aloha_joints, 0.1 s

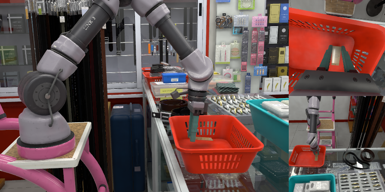R joints -28 37 -25 111 9 51 -24, 717 -12 40, -11 0 -99, -1 100 0, 30. Camera 496 -1013 419, 5 98 -22, 100 -6 -2
[-0.493, 0.637, -0.432, 1.944, 0.155, 0.884, -0.422, 0.37]

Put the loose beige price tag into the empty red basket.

[-0.477, 0.663, -0.417, 1.947, 0.181, 0.845, -0.428, 0.35]
